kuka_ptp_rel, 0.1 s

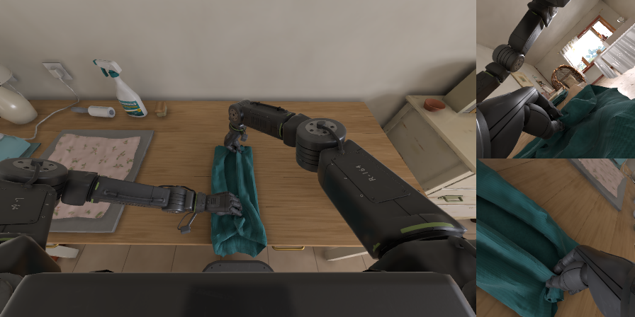R joints 75 -1 -101 39 97 -64 -48, 580 -1 821, -3 -44 -90, 6 90 -44, 0, tips 14 34 106, 19 45 106, 3 42 106, -10 38 102, -23 40 92. L joints 67 45 -123 112 37 23 10, 310 1 837, 0 -64 -77, 0 77 -64, 0, tips 12 -33 104, 18 -42 106, 3 -40 106, -10 -38 102, -24 -40 92. Torso joints 742. Base. Head 0 54. Camera 127 1 1402, 58 0 -81, 0 -100 0

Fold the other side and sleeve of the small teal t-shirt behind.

R: SET_thumb({thumb_x -3.0, thumb_y -22.0, thumb_z 11.0})
R: SET_index({index_x 1.0, index_y 15.0, index_z 6.0})
R: SET_middle({middle_x 0.0, middle_y 13.0, middle_z 4.0})
R: SET_ring({ring_x 0.0, ring_y 8.0, ring_z 0.0})
R: SET_little({little_x 0.0, little_y 7.0, little_z 1.0})
L: SET_thumb({thumb_x -2.0, thumb_y 19.9, thumb_z 9.0})
L: SET_index({index_x 1.0, index_y -15.1, index_z 6.0})
L: SET_middle({middle_x -1.0, middle_y -12.0, middle_z 3.0})
L: SET_ring({ring_x 0.0, ring_y -8.0, ring_z 0.0})
L: SET_little({little_x 0.0, little_y -7.0, little_z 1.0})
